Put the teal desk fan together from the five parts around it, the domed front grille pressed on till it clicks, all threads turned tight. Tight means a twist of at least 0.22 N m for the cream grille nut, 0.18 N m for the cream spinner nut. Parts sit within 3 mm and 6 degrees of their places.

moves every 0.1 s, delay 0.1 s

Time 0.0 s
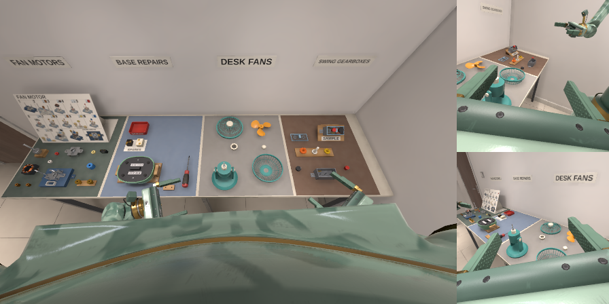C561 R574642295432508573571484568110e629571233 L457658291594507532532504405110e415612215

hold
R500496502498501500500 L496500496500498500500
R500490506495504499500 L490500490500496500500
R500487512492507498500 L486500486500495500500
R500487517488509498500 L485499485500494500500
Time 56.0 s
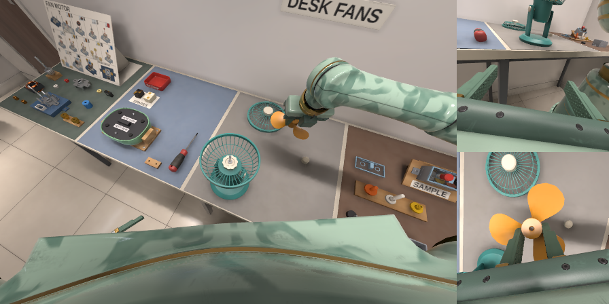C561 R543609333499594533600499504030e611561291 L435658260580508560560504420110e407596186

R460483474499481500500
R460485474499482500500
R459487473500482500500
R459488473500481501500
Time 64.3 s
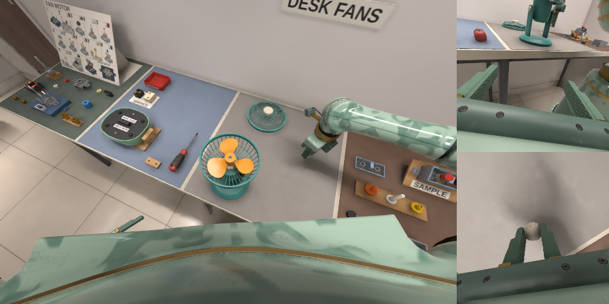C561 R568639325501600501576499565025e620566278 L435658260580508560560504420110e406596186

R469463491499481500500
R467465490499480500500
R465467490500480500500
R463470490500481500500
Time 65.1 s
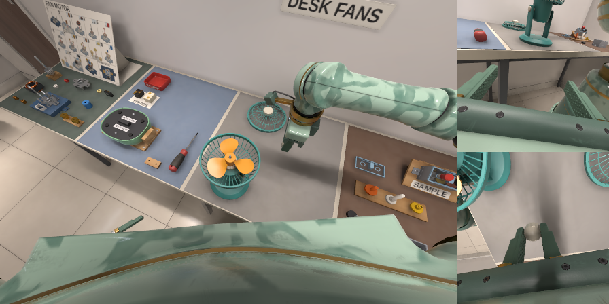C561 R534610316501600501523499597025e606560296 L435658260580508560560504420110e406596186

R457480488499481500500
R456481488499481500500
R455484487500481501500
R456487487500482501500
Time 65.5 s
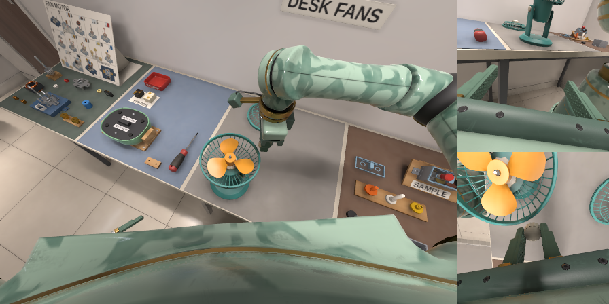C561 R514603310501600500493500600025e588557308 L435658260580508560560504420110e407596186

R458493488500482500500
R461499489500484500500
R472506492500489501500
R484511496500493501500
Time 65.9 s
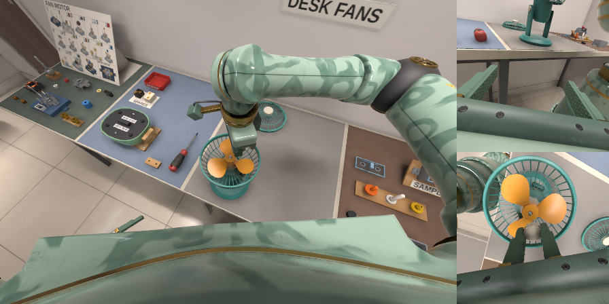C561 R501603306501600500474500596025e572557313 L435658260580508560560503420110e407596186

R494508498
R499502499
hold
hold
R501504500e501509497
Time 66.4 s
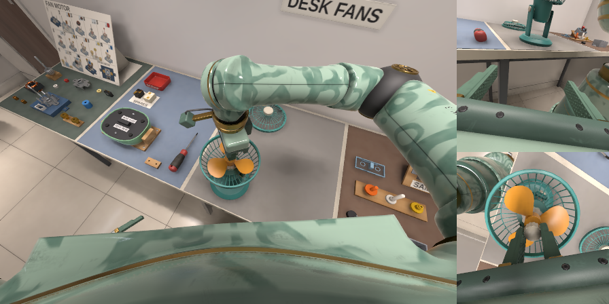C561 R499605306500600500471500596025e570559312 L435658260580508560560504420110e407596186

R501509500e502513496
R501509499500500501500e502510496
R500508499
R500507500
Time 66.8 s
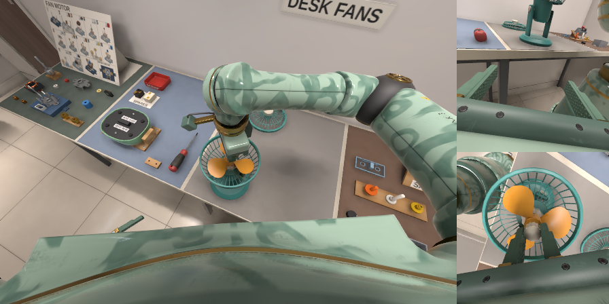C561 R499609306500600500471500596025e571564311 L435658260580508560560504420110e407596186

R500506500
hold
hold
R500503500500521500500
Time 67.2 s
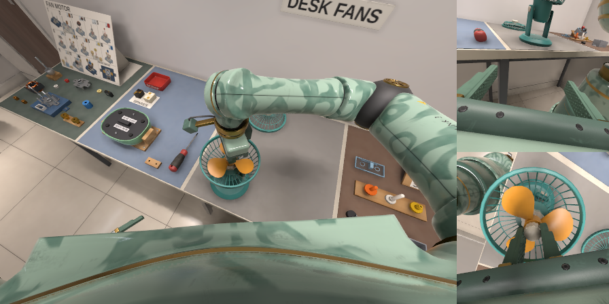C561 R499610306500600500475500597025e571565311 L435658260580508560560504420110e407596187

R500503500500543500500
R500503500500551500500
R500503500499551500500
R500503500499552500500e500490503
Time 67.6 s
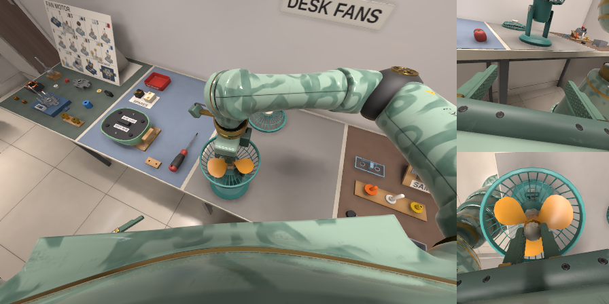C561 R499610306500600500540500592025e571558313 L435658260580508560560504420110e406596187

R500503499500552500500
R500503499500552500500
R500503499499552500500
R500503499499552500500e499490502
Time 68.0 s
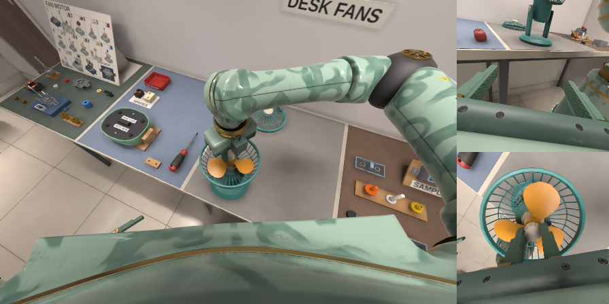C561 R499610306500600500593500536025e571552314 L435658260580508560560504420110e406596186

R500503499500552500500
R500503499500551500500
R499503499499551500500
R499503499499552501500e499491501
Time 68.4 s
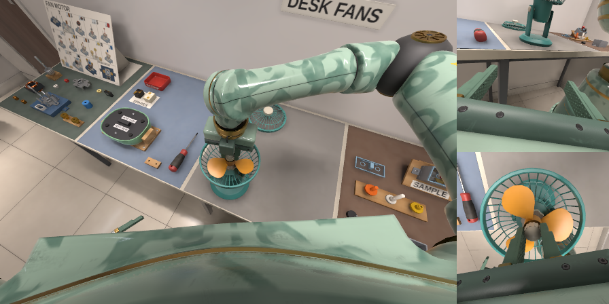C561 R499610306500600500592500460025e570546315 L435658260580508560560504420110e406596186

R499503499500552501500
R499503499500552500500
R499503499500551500500
R499503499500551501500e497492500
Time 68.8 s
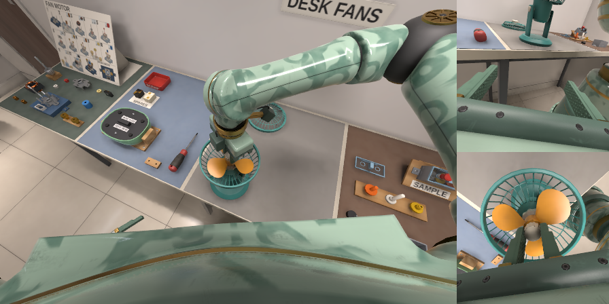C561 R499610306500600501536500407025e569540315 L435658260580508560560504420110e406596186

R499503499500551501500
R499503499500552500500
R499503499499552500500
R499503499500552501500
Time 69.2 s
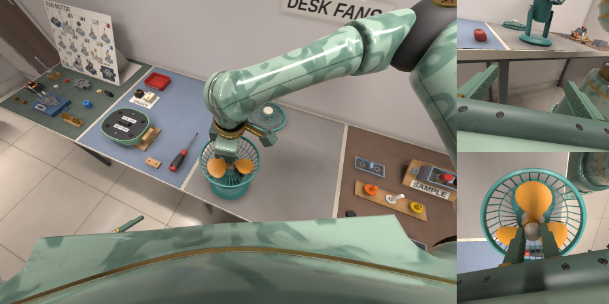C561 R499610306500600500461500408025e567534316 L435658260580508560560504420110e406596187

R499503499500552501500
R499503499499552500500
R499503499499552500500e497492500
R499503499500552501500
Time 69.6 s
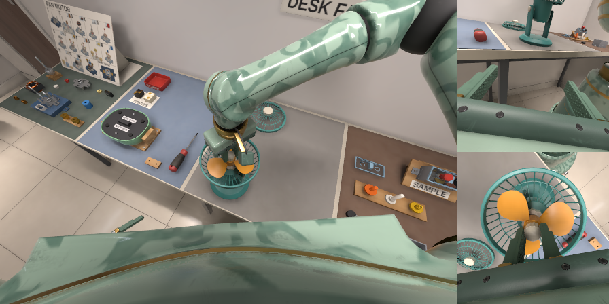C561 R499610306500600501407500463025e565528315 L435658260580508560560504420110e406596187

R499503499500548501500
R499503499499530501500
hold
R500503500500502500500
